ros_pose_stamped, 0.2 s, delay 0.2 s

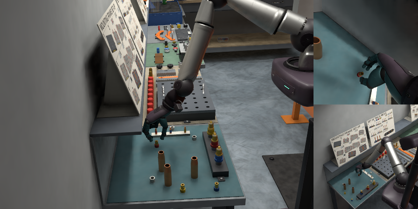R 603 -50 47, 0 0 -100, 100 -6 0, 28, tips 15 25 124, 24 68 126, 6 68 125, -10 40 66, -21 39 60. Base. Camera 651 1075 753, -5 -89 -45, -100 8 -6
pose: {position: {x: 0.6032, y: -0.0504, z: 0.0470}, orientation: {x: 0.729, y: 0.684, z: 0.000, w: 0.001}}
gripper: {position: 0.0281}
thumb: {thumb_x: 0.0149, thumb_y: 0.0251, thumb_z: 0.1245}
index: {index_x: 0.0241, index_y: 0.0684, index_z: 0.1257}
middle: {middle_x: 0.0059, middle_y: 0.0681, middle_z: 0.1251}
ring: {ring_x: -0.0096, ring_y: 0.0404, ring_z: 0.0657}
little: {little_x: -0.0210, little_y: 0.0394, little_z: 0.0598}
base: {forward: 0.0000, left: 0.0000, turn_left: 0.000}

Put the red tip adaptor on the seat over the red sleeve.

pose: {position: {x: 0.6029, y: -0.0507, z: 0.0175}, orientation: {x: 0.729, y: 0.684, z: 0.000, w: 0.001}}
gripper: {position: 0.0283}
thumb: {thumb_x: 0.0150, thumb_y: 0.0250, thumb_z: 0.1244}
middle: {middle_x: 0.0059, middle_y: 0.0689, middle_z: 0.1252}
ring: {ring_x: -0.0096, ring_y: 0.0403, ring_z: 0.0650}
little: {little_x: -0.0208, little_y: 0.0395, little_z: 0.0599}
base: {forward: 0.0000, left: -0.0001, turn_left: 0.000}
